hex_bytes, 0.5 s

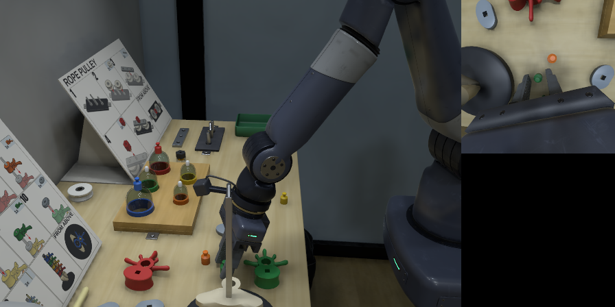R -11 540 621, -31 95 -7, -23 0 97, 33. Base. Camera 558, 0 45 89, 100 0 0

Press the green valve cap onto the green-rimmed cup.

7FB7F77FF7F98177FCED9800800800
